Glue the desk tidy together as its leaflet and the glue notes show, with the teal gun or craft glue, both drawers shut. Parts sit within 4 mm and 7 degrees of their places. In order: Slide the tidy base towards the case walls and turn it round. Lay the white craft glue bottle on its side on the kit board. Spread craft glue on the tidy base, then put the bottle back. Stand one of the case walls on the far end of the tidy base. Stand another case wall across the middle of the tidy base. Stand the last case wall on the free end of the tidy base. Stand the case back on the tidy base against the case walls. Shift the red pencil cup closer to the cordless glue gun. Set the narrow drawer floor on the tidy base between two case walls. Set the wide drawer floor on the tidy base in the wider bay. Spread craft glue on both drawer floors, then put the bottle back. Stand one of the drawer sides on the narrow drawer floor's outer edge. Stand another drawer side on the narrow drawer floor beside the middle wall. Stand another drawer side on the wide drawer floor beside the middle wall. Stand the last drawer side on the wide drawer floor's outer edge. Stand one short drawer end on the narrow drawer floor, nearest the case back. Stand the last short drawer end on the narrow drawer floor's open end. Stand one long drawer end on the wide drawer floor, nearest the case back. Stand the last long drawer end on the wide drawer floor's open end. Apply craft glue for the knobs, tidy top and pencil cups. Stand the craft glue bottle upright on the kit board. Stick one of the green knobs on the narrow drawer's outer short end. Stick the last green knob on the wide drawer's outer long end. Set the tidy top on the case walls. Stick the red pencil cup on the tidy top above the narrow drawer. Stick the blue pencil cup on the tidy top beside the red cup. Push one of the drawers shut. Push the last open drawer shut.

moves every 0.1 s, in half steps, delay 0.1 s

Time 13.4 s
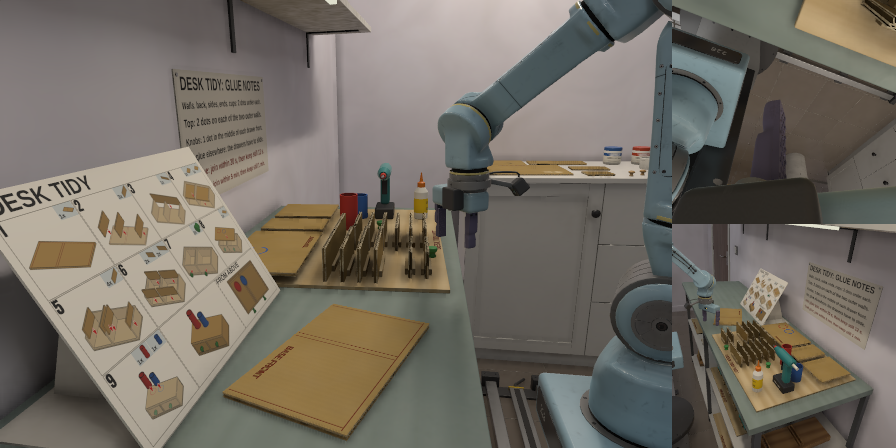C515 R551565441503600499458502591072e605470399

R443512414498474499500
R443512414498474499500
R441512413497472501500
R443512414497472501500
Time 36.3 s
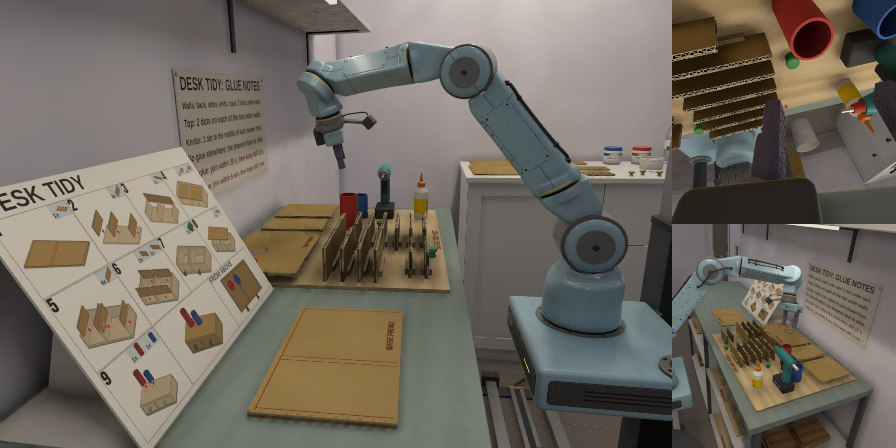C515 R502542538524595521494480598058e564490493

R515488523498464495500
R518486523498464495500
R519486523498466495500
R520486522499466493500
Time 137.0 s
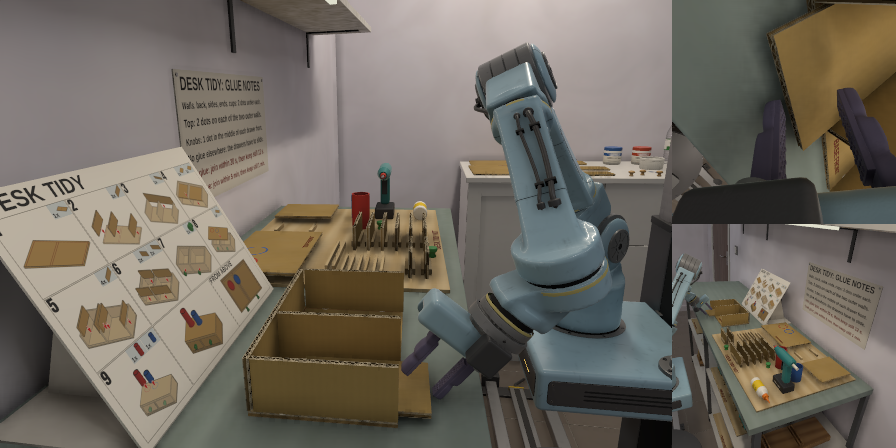C515 R525585371440579509422439512035e566498433

R510500498
R504500500
hold
hold
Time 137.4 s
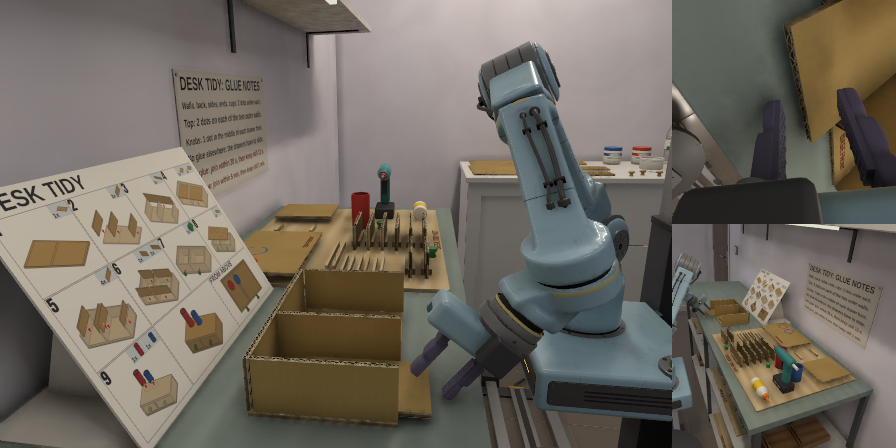C515 R527585370440579509421439512035e566498433

R500480504
R502460514
R502442535499500497500
R503436555
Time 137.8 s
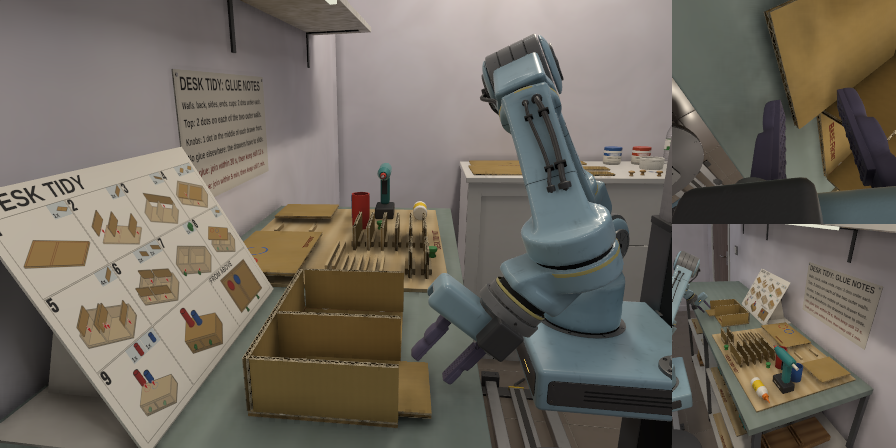C515 R528579373440580509421439512035e568495435

R504436576499500497500e536446579
R506448589500500496500
R502456600499500493500
R503462598499500493500
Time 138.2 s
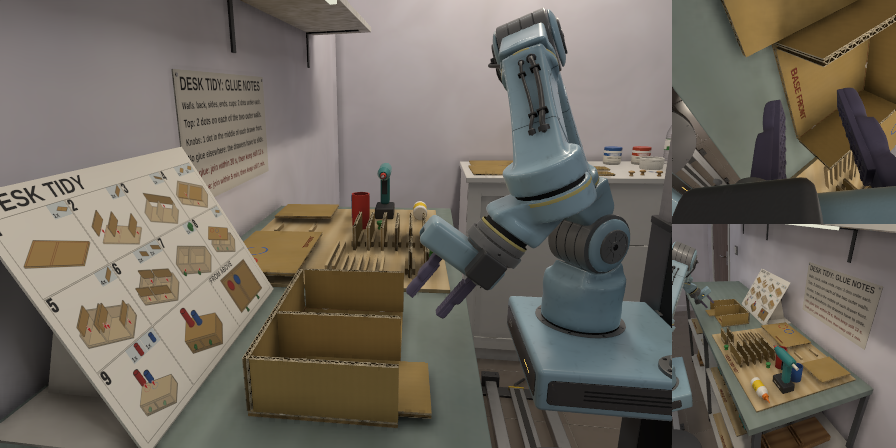C515 R528566390443581508419442513035e576484451

R501470599
R500474601500500496527
R499476603499500493500
R495478605499500493500
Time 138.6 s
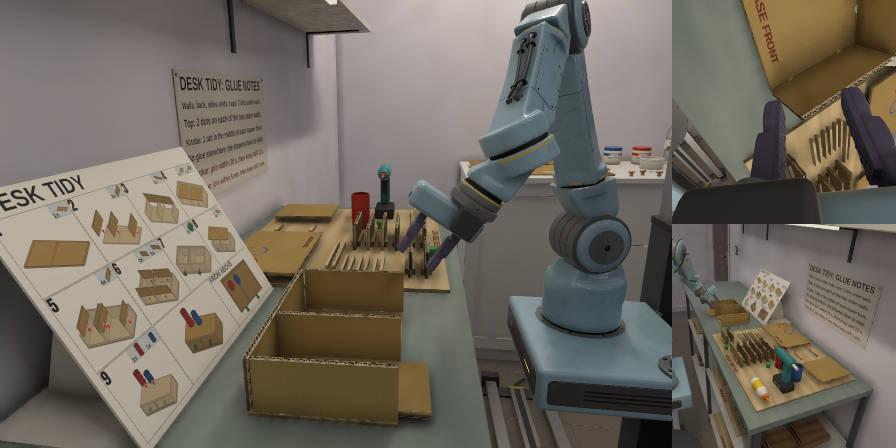C515 R529559415447584507417446513048e597473468

R494482603500502496500
R493484605500502496500
R492486608499500493500
R490486607499500493500
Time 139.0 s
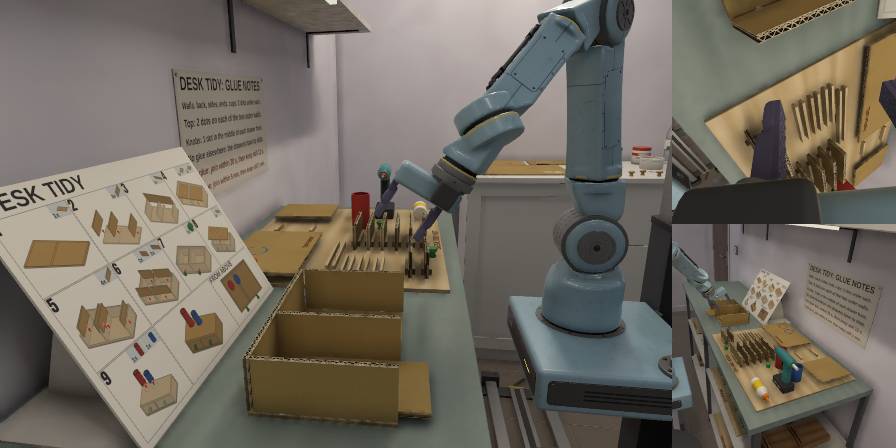C515 R527555435449586507415449514062e611470470

R489488605498500495500
R489490605500500496500
R487492608501500494500
R484494606499500493500
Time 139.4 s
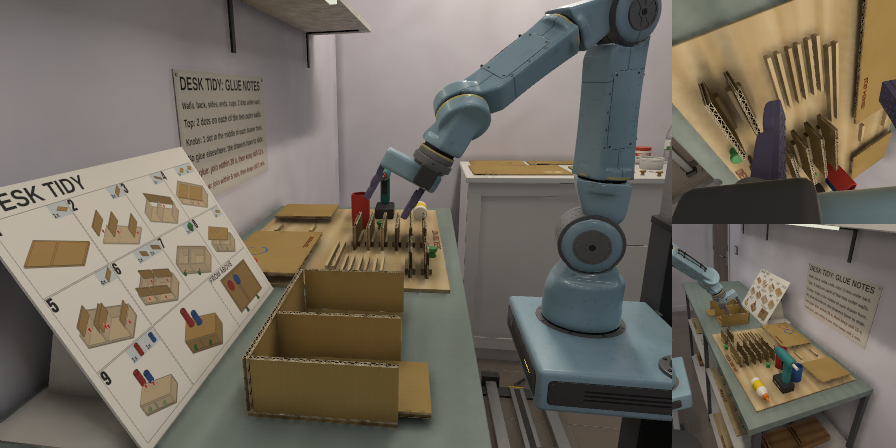C515 R525553459453588507413452514062e621470470

R483496604498500495500
R482498605500500496500
R479498606501500494500
R478500604501500494500
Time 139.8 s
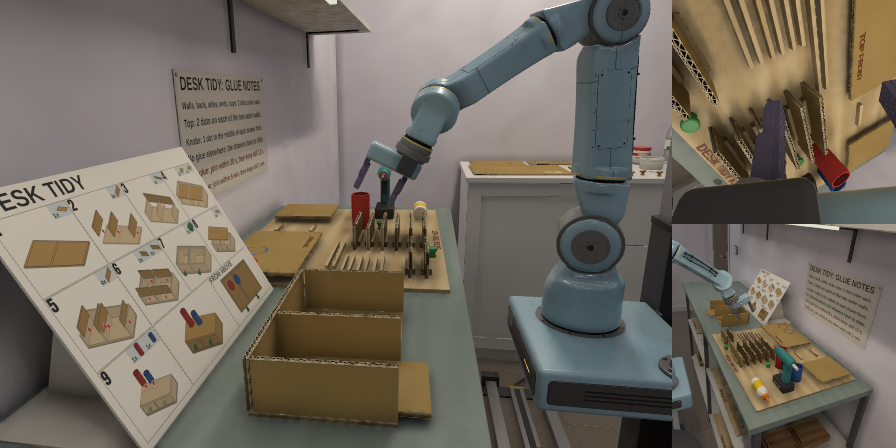C515 R521552482457590506411456515062e618470473

R476502604500500496500
R476502604500500496500
R474504603500500496500
R472506603499500493500e450512553
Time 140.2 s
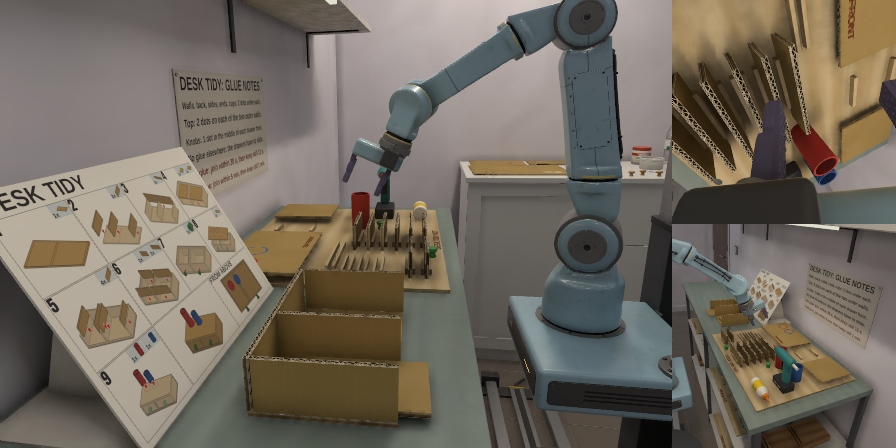C515 R516553505460592506410460515062e610471480

R470508602
R470510602500500496500
R469512599500500496500
R467514600500500496500
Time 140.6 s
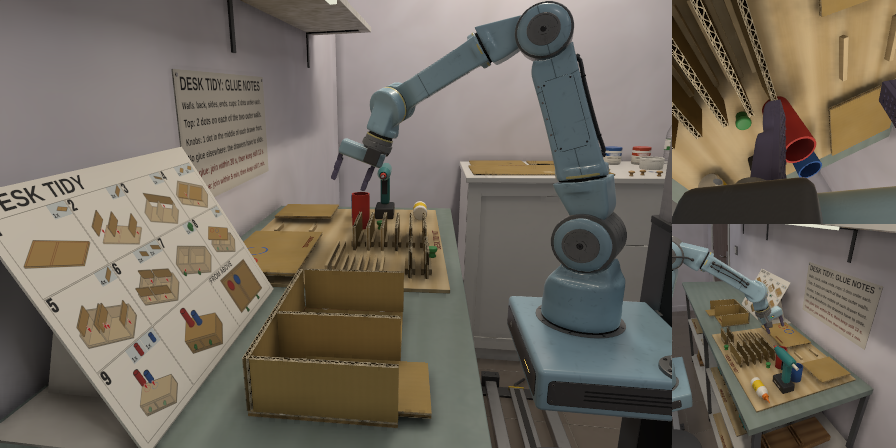C515 R510555528464593505408464515062e599474492

R467518600500500496500
R467522595500500496500
R464526596500500496500
R464532592500500496500
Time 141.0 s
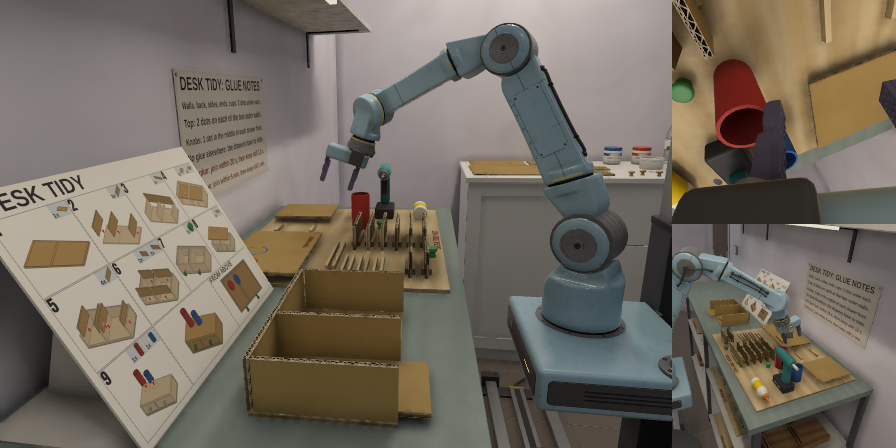C515 R503559550468595505407468515062e587481506

R468542580500500496500
R473548569
R481546546501500498500
R491536522
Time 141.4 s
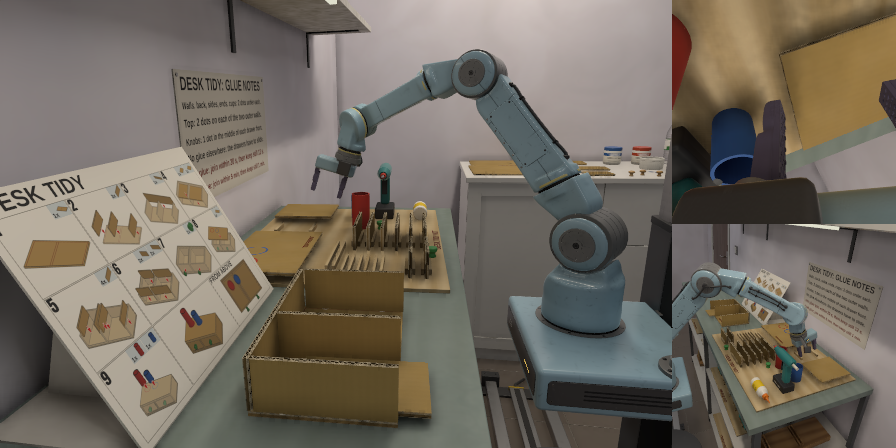C515 R497569567471596504406471515062e577492520

R496520507500500500500
R499506502
hold
hold
R498512499
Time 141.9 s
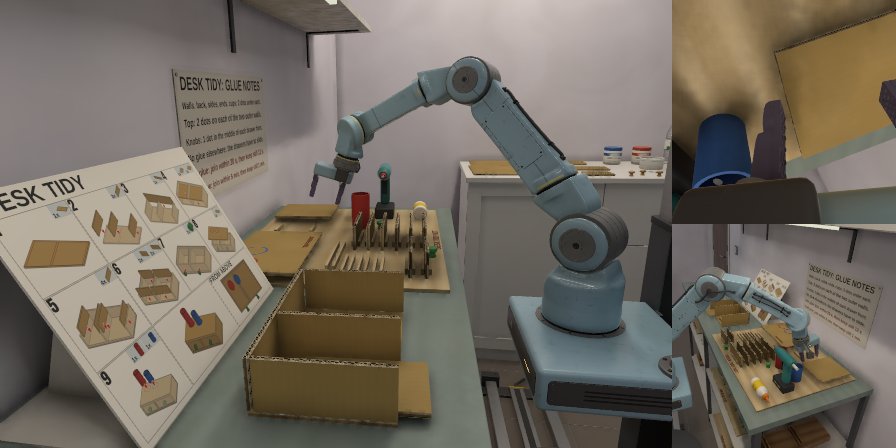C515 R496573568471596504405471515062e574495523

R494526499
R494538499
R497540501
R497536501
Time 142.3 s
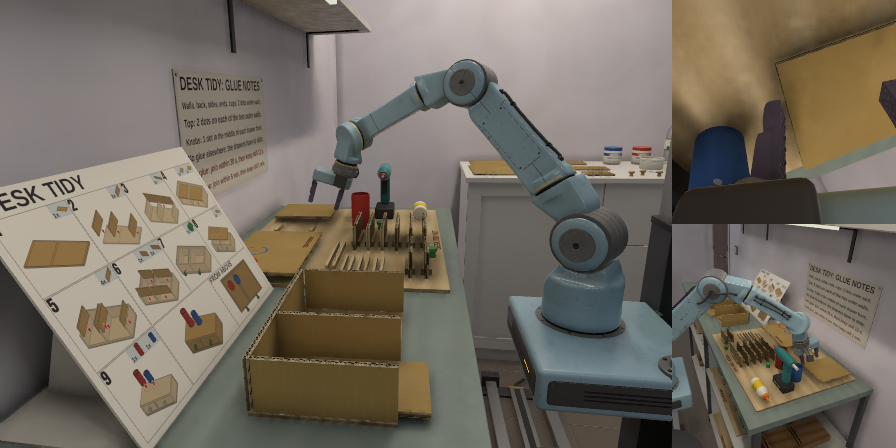C515 R495578568471596504405471515062e573497524

R496528500
R491516500
R487508503
R490502502
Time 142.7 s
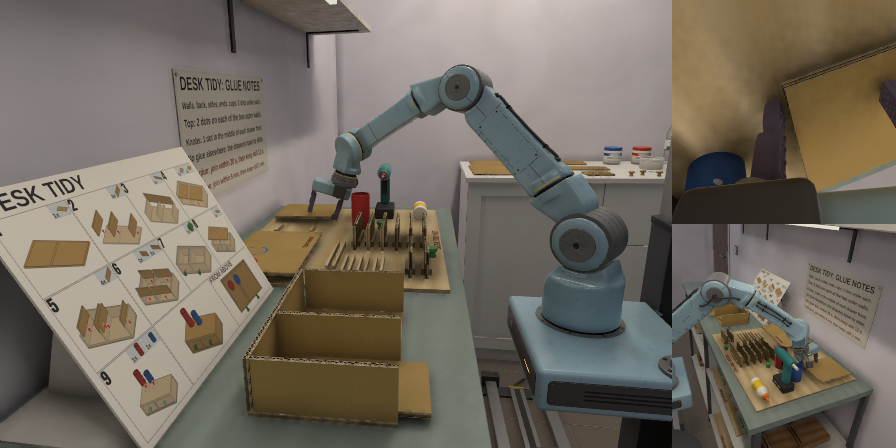C515 R494584568471596504405471515062e571499525

hold
hold
R500500500500500500460
R500500500500500500460
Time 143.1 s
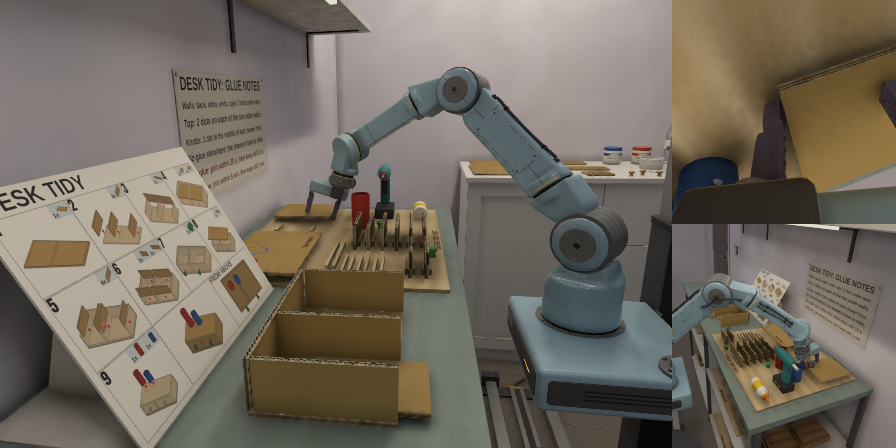C515 R492584569471596504405471515062e570500526

R500500500500500500460
R500500500500500500460
R502504501498500499490
R502508501499502497490
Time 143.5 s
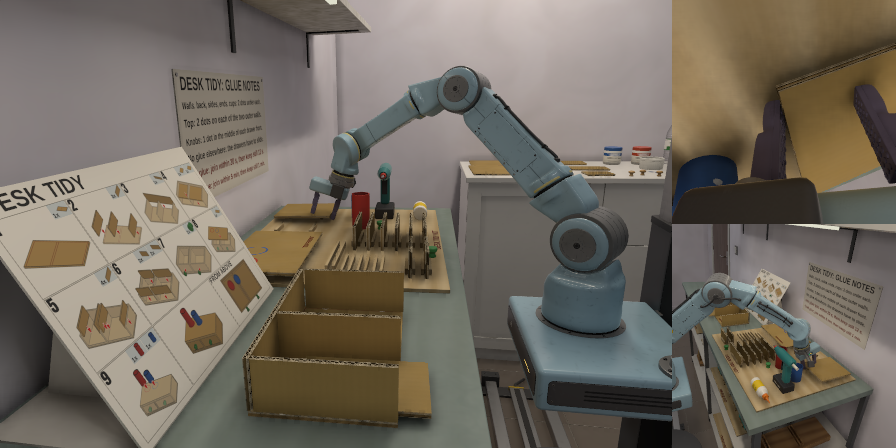C515 R492583569470595505406469515043e571500526

R502506501500502496490
R501504498500500496490
R503508499498500495490
R503508499498500495490
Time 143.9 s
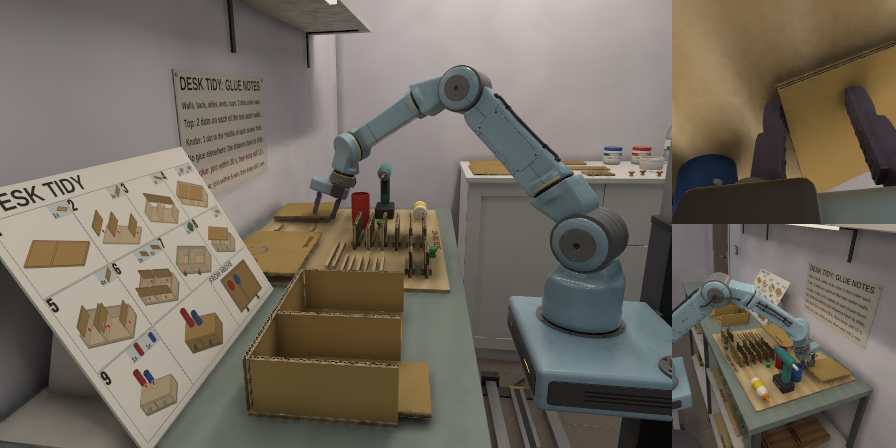C515 R492583569469595505406469515040e571499525

R503508499498500495490
hold
R503508499496502494500
hold
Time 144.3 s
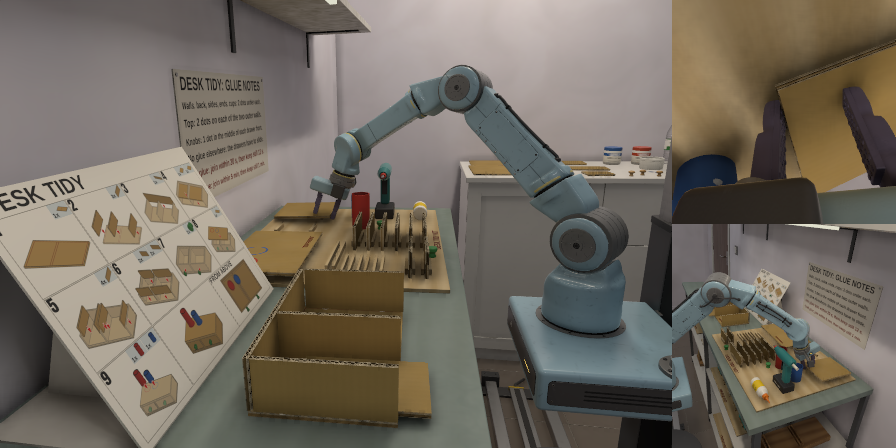C515 R492583569469595505406468515038e571499526

hold
R503504499498500495500
R501498498499500497500
R501494498498502499500
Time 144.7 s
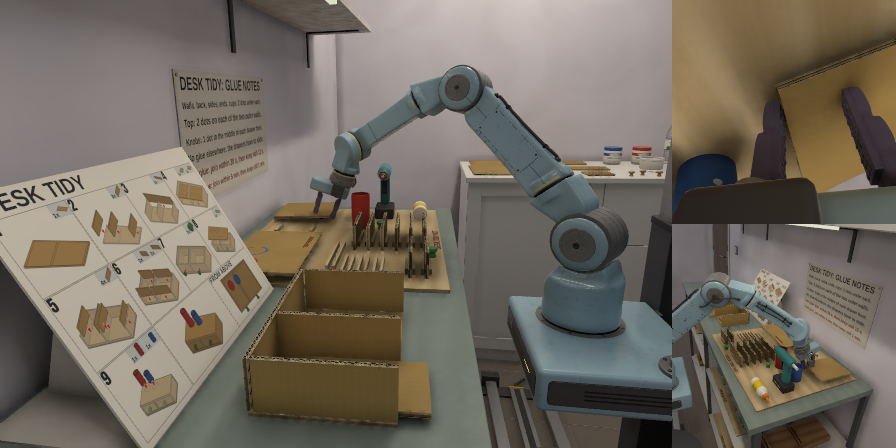C515 R492583569468595505406468515037e571499526

R501492498500502500490
R500488500499500502490
R498486499500500504490
R497482501500500504490
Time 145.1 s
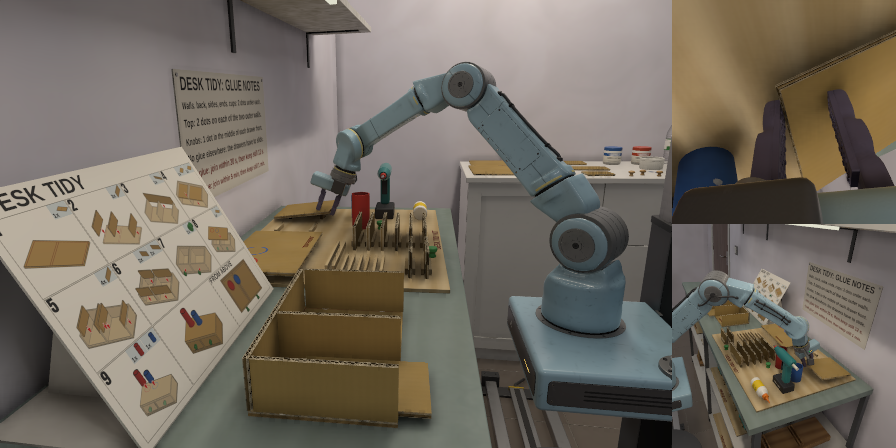C515 R492580569465594505408465515028e573498525

R496478500502500505490
R493474501501500507490
R491472500500500509490
R487468503501500512490
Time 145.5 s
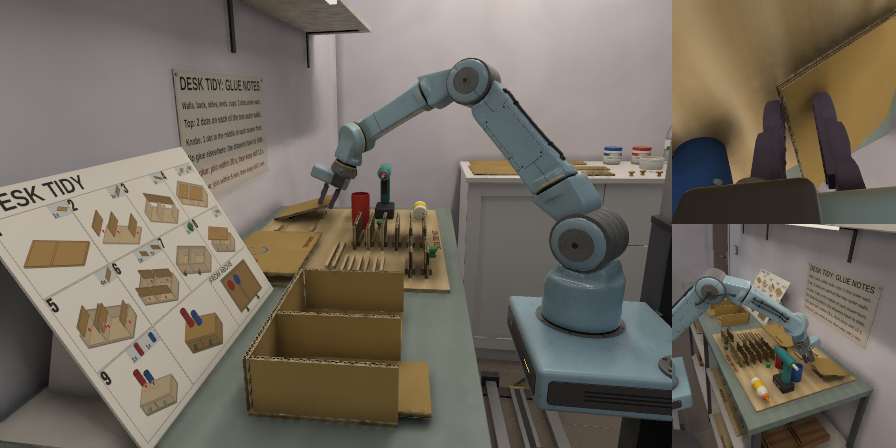C515 R491574569459591506410459515018e575496525

R483464502503500513491
R479462502503500513492
R479462502501500512493
R476464503501500512494
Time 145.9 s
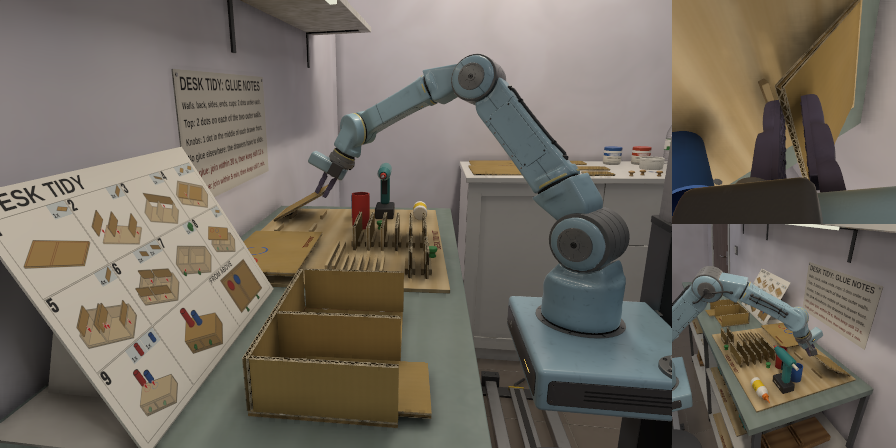C515 R487566570450587508415450514011e578494525

R473466504503500513495
R470468505503500513495
R470468505501500512500
R483464502501500507500
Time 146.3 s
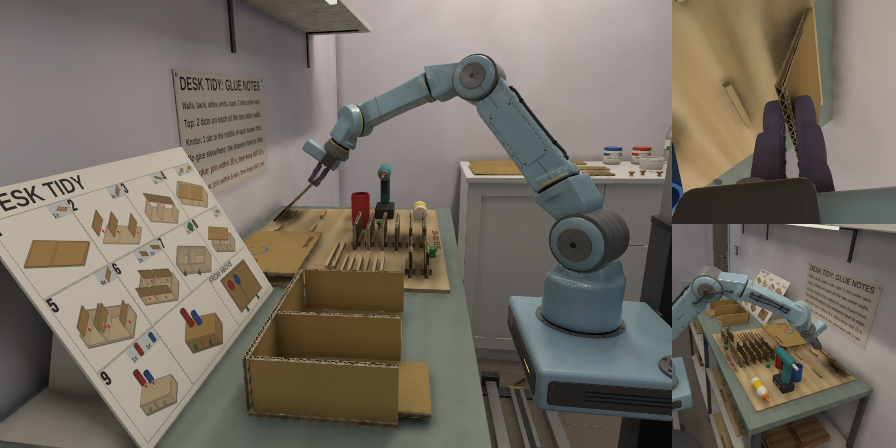C515 R481559571442581509420442514007e578494525

R496458500
R502456492
R502460483
R509468460
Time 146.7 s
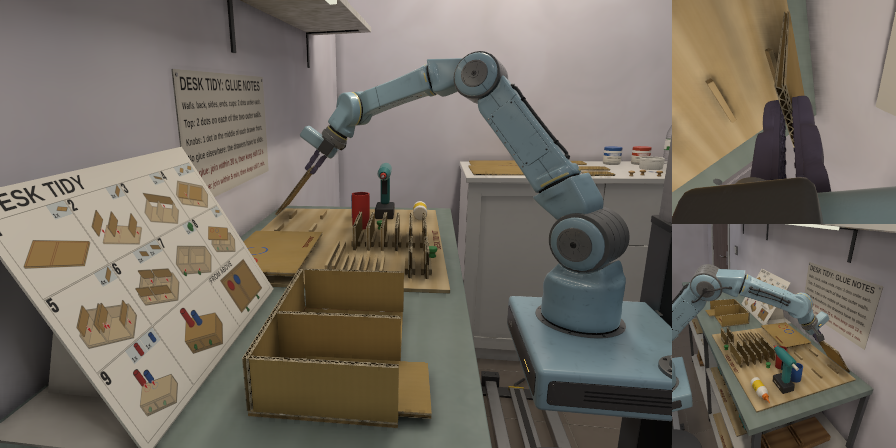C515 R480550570441580509421440513006e579493524

R517474437502498501500
R522480414
R523482404502500501500
R524484397501498503500
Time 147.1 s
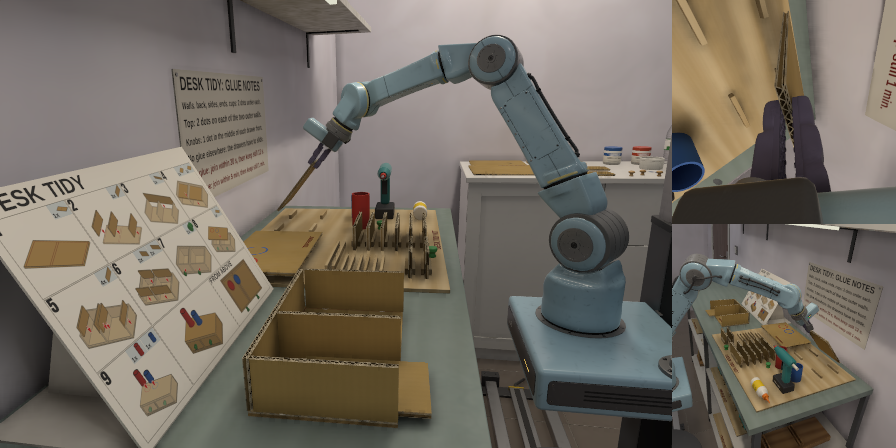C515 R483544555440580509421440512006e584486515

R526486401501498503500
R527488399502498501500
R525488398504498502500
R526492401504498502500
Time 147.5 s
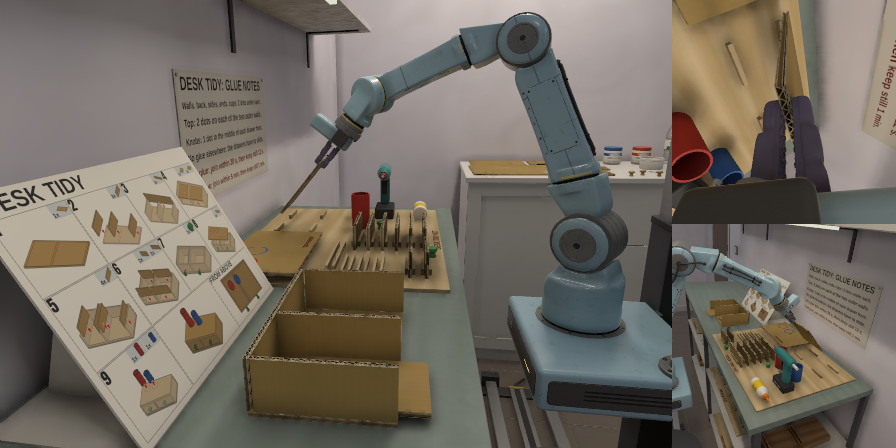C515 R488541532439578510422438510006e592477500

R527492399504498502500
R527492399503496504500
R527494399503496504500
R527494399503498504500
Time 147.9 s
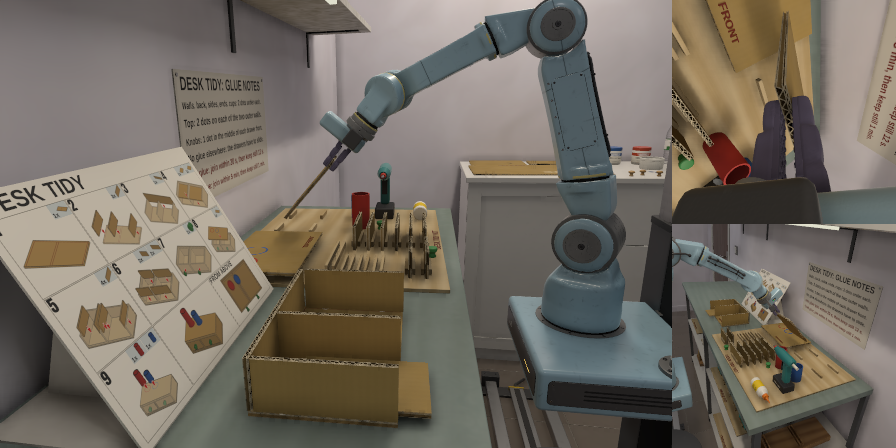C515 R494539510436576510424436507006e601473487

R527496399504496502500
R529496400505496503500
R529496400504496505500
R528496397504496505500
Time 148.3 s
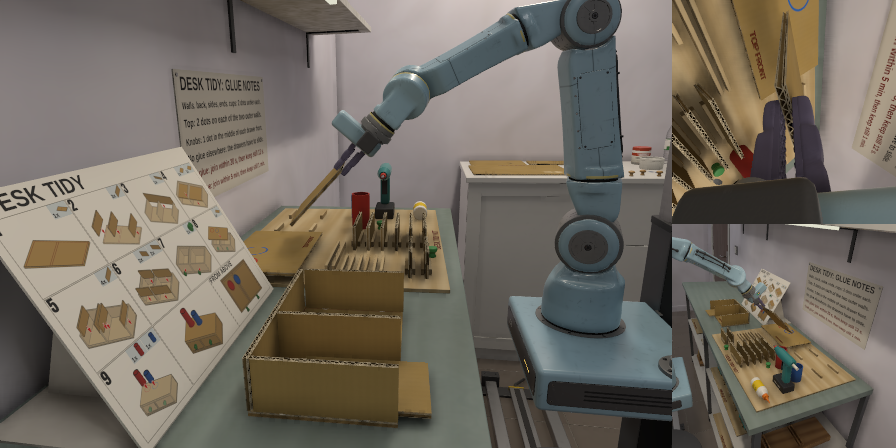C515 R500538488434574511425434503006e609471478

R527498399504496505500
R528498402504496505500
R530500398504496505500
R528500402506496505500
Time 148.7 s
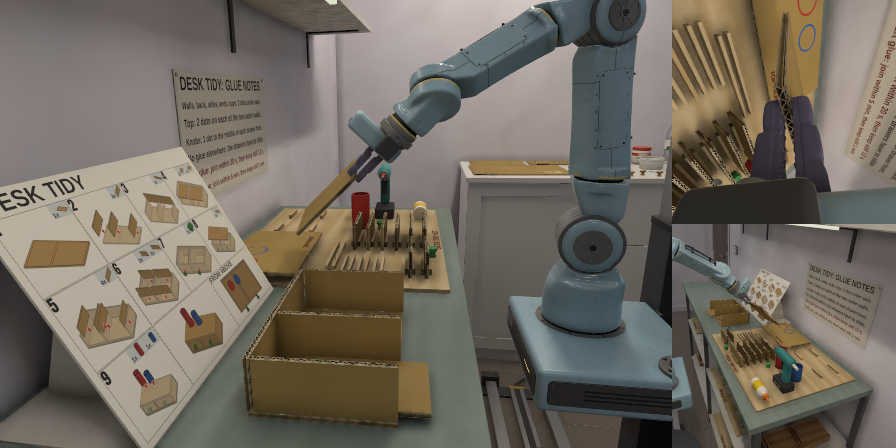C515 R506537465431572512428431498006e616470473

R528502402506496505500
R529502400505496507500
R530502398505494507500
R529504400506494505500
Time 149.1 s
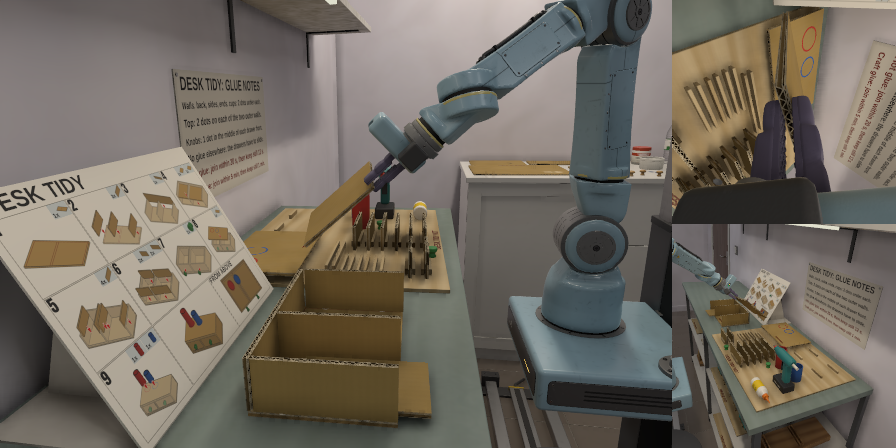C515 R512538443428568513431428492006e618470470

R529504400506494505500
R529504400508494506500
R531506401507494508500
R531508401507494508500e440510476
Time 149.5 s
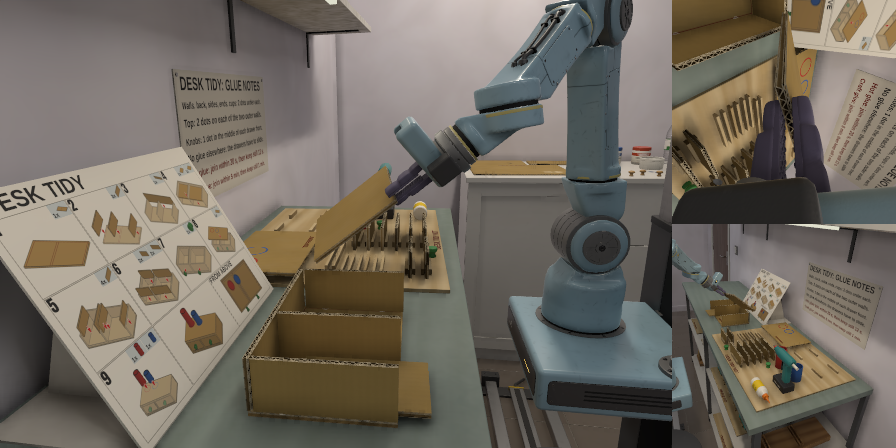C515 R519539421424564513435425485006e610471469

R530510403508494506500
R530510407508494506500
R524512418507494508500
R520512436505494507500
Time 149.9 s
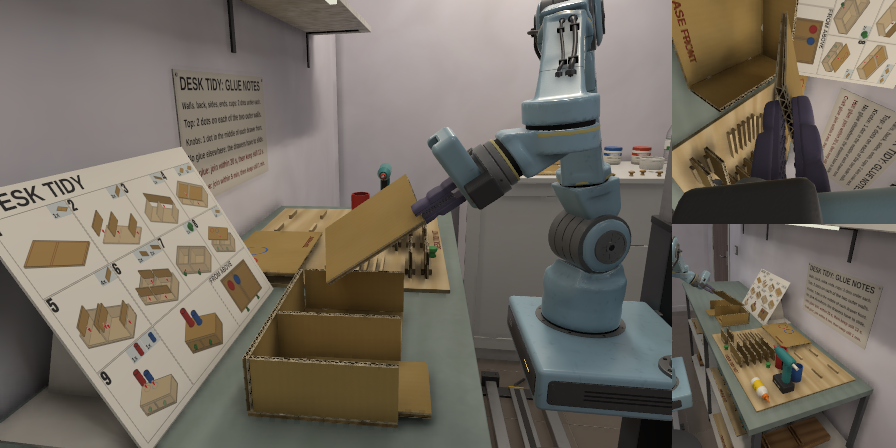C515 R525541400420559513440423478006e597474462

R512512459
R506508483502498501500
hold
hold
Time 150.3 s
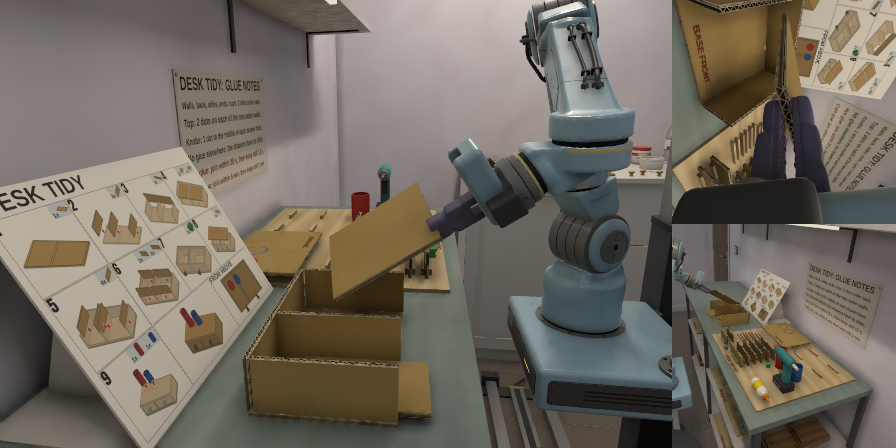C515 R528543392418556512442422474006e591477456

R500500500
R500502500
R502516501
R504534502501500498500
R502546501
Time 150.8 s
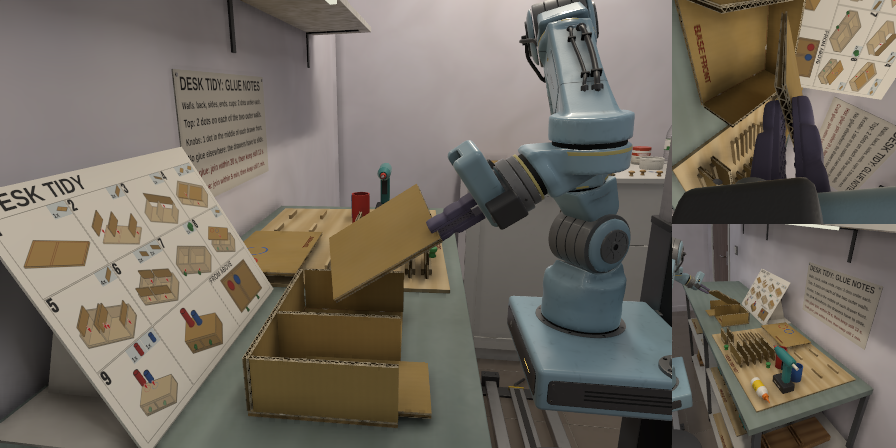C515 R528544392418556512442422475006e590477456

R498548499499502497500
R497546501497502496500
R497542501495502497500
R496528498492506498500
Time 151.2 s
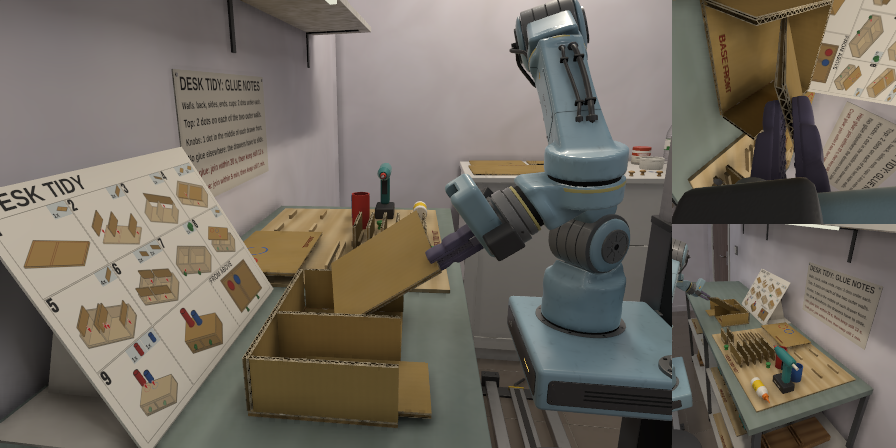C515 R528555393420558513441423475006e585479453

R496516498488508501500
R496508500486508502500
R496506500486510502500
R496506498487510503500
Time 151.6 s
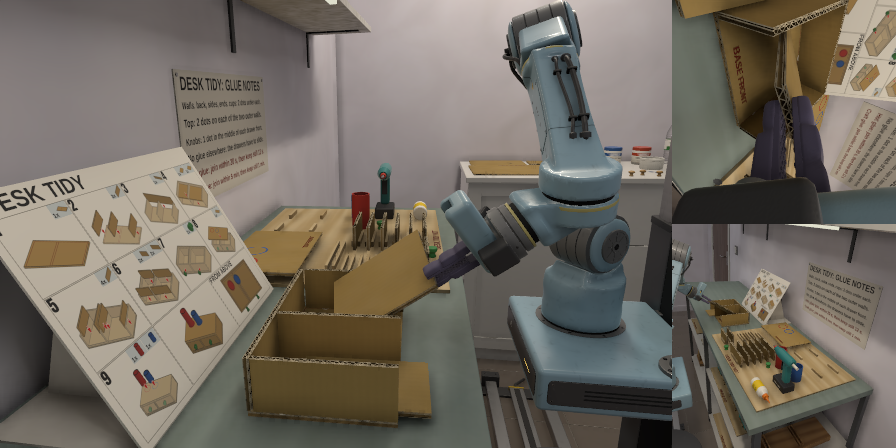C515 R527559392420559512440422485006e582481452

R496506498487510503500
R496506500486510502500
R496506500486510502500
R497506501487508503500
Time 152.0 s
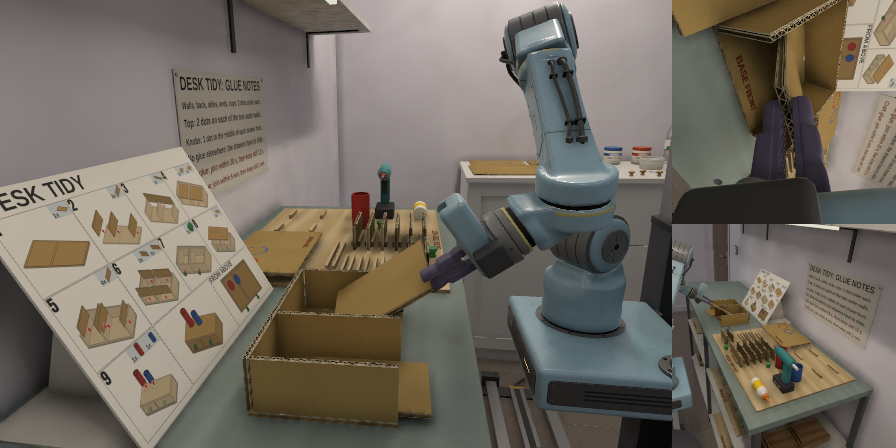C515 R526560392420559512440420498006e580482451

R497506501488508501500
R498510499493506501500
R498512499
R498510499
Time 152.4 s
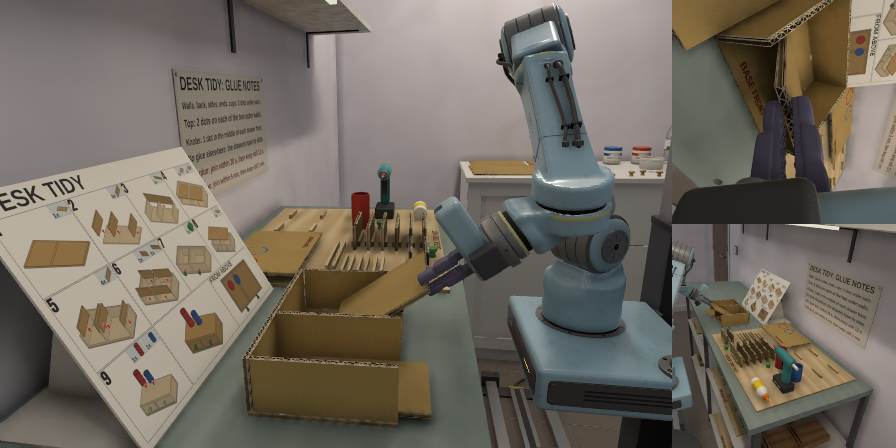C515 R526562392420559512441420508006e579483451

R500504500498500499529
R500500500
hold
hold
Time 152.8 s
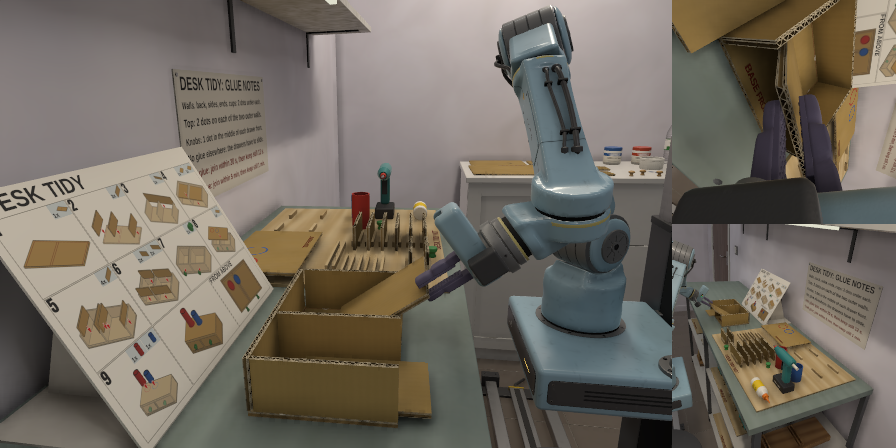C515 R525563392421560512441420509016e578483450

hold
hold
R503502499
R510516498500500496500
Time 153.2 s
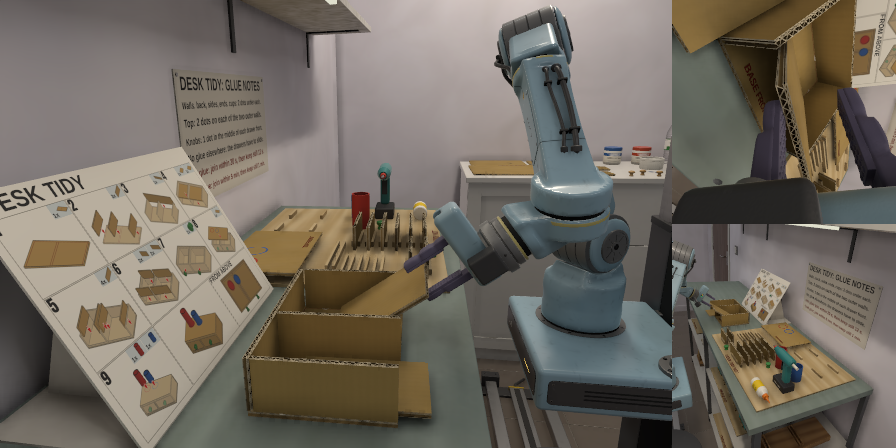C515 R526563392421560512441420509035e578483450

R517530498499500488500
R520540497498500483500e476512499
R521544498498500483500e470516501
R519546498498500483500
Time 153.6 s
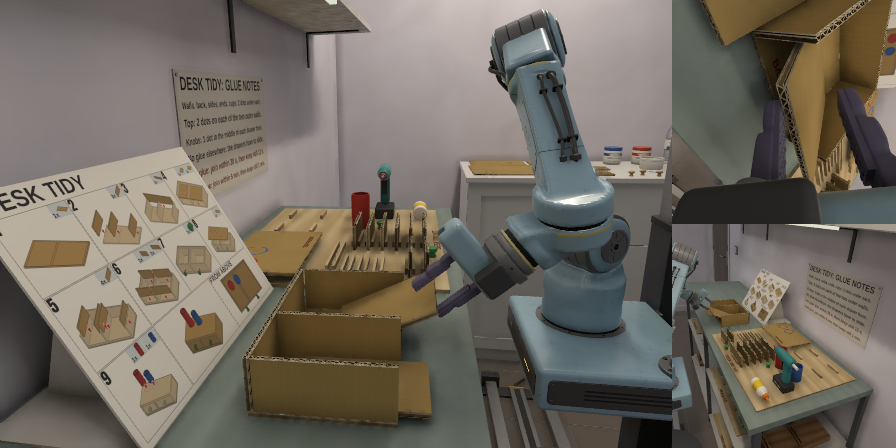C515 R530571392427568511433427510035e574485450

R516548499498500483500
R510544498498500483500
R507540499498500486500
R504532500497500487500
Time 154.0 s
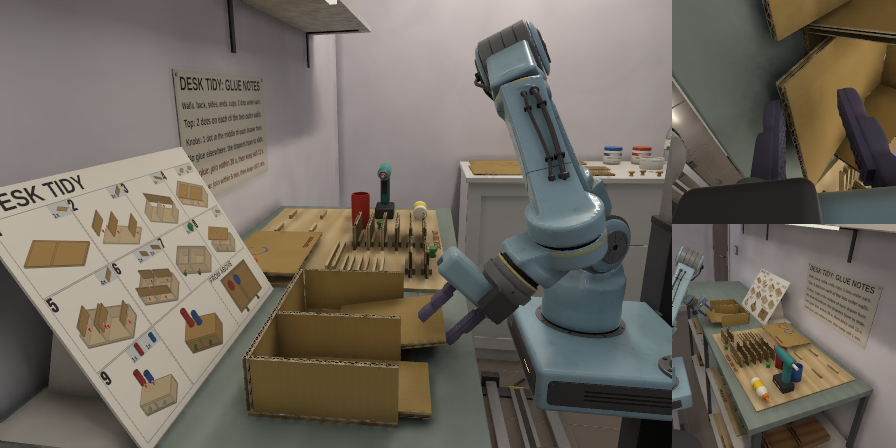C515 R532580391435576510425435512035e569488449

R504524500498500490500
R510514498
R515508497
R517504498
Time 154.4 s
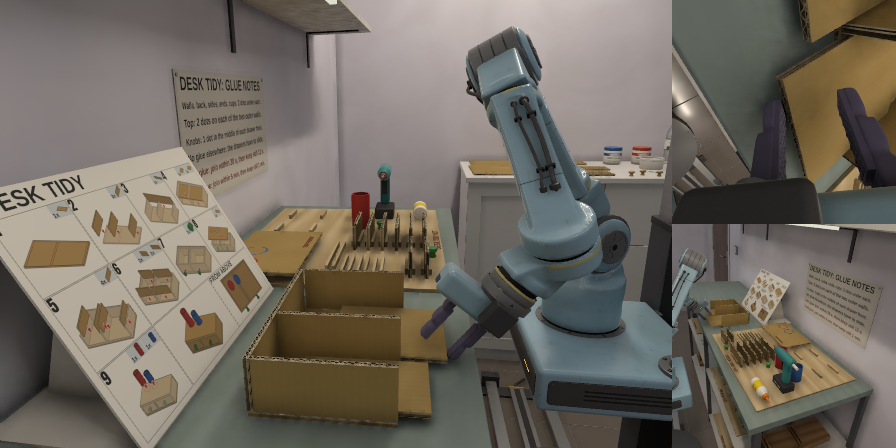C515 R534585391440579509422439512035e566491449

R517502498
R512500499501500498500
hold
hold
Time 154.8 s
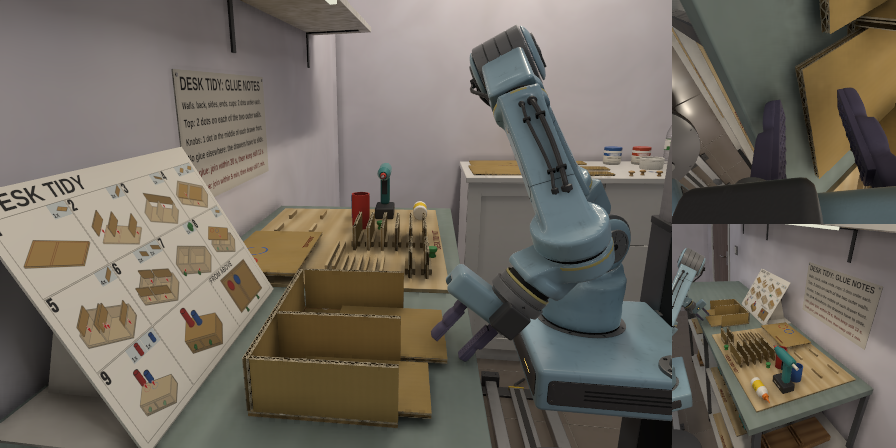C515 R537585391440579509422439512035e567490448

hold
R499482502
R498462508
R498452530504502497500
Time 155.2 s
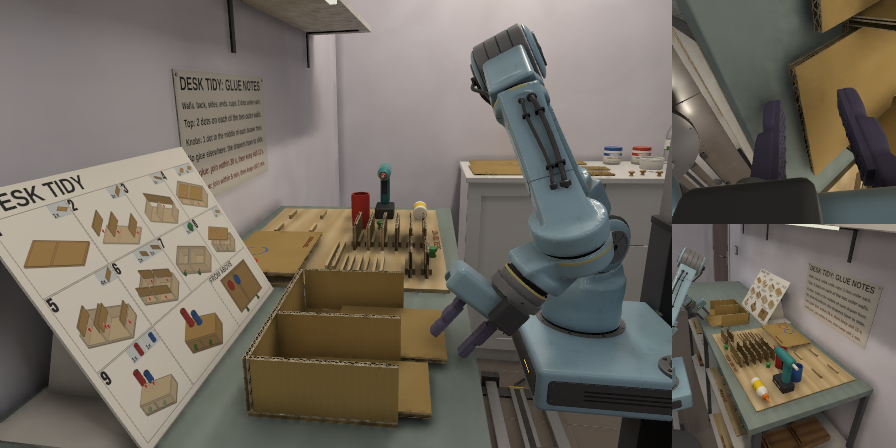C515 R537582391440579509421439512035e568490449

R494454555508504493500e531468554
R491458579510504489500
R489466596513506489500
R490474603514506489500
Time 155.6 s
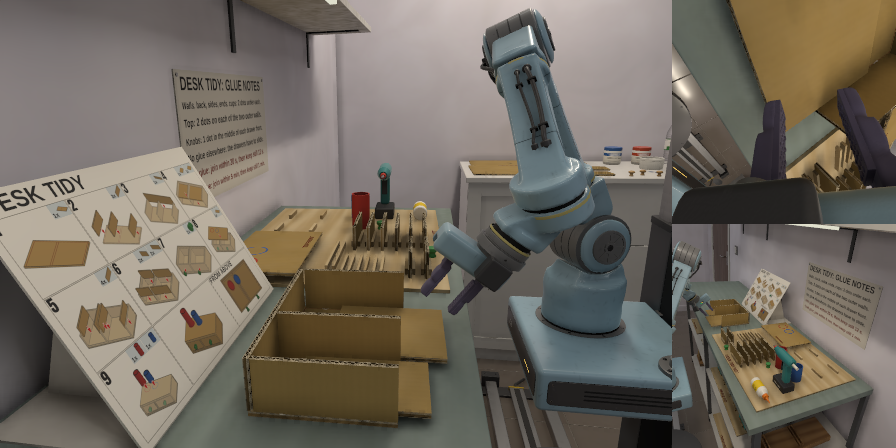C515 R535573405445582515418443511035e575483460

R492480604515506488519
R493484605514506487500e550476546
R495486605514506487500e553478541
R497488606515506488500e557480529
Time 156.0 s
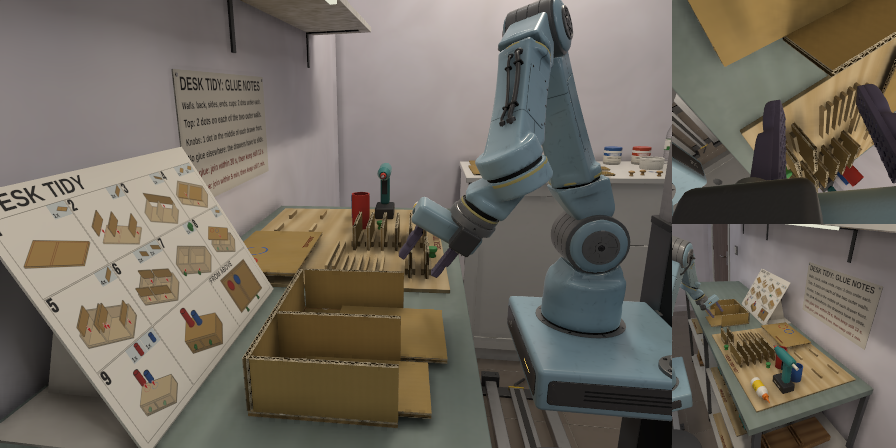C515 R534568428454585526414450509053e587476471

R501490604515504488500e558484519
R502492605515504488500e555486510
R502492609515506488500
R504492606514506489500
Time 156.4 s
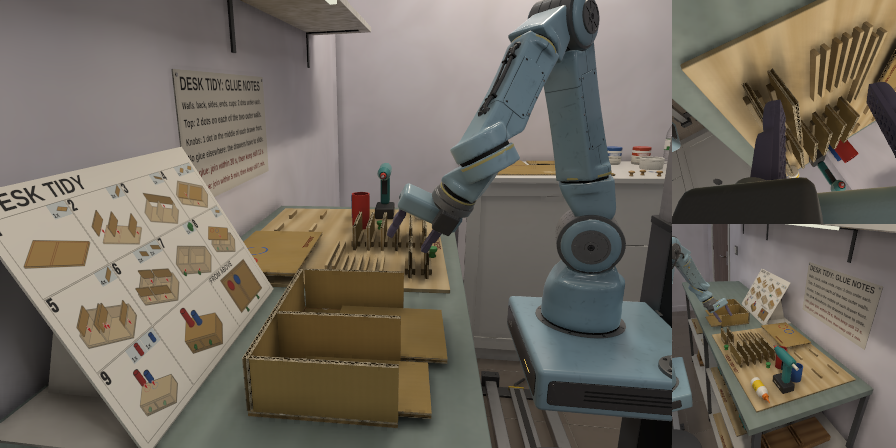C515 R534566451463585537410458506054e600472476

R507494605514506489500
R511494605515506488500
R510494607515506488500
R513496606515506488500
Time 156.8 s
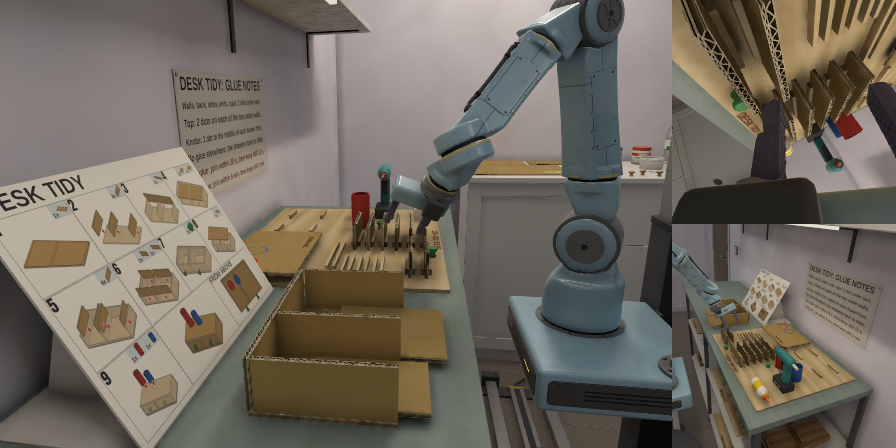C515 R536565475472583547406465506054e609471475

R513498606515506488500
R516498605515506488500
R519498604515506488500
R520498605515506488500
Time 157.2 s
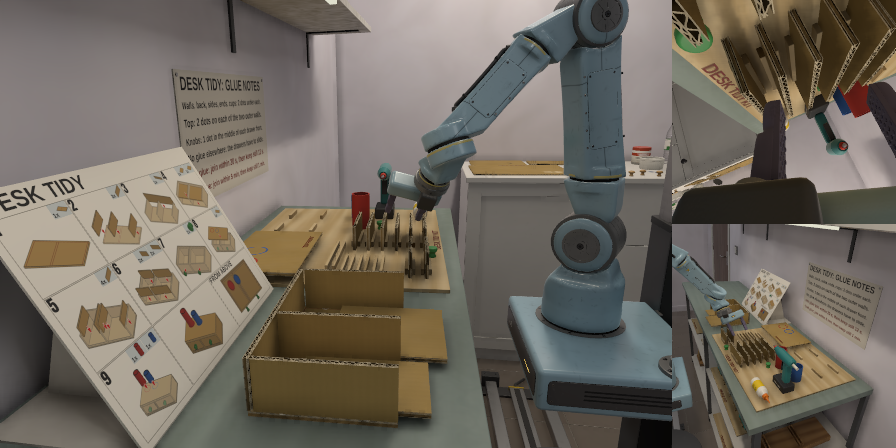C515 R539564498482580557404474507054e611470476

R522498606515506488500
R524500602514504489500
R524500602514504489500
R526502603515506488500
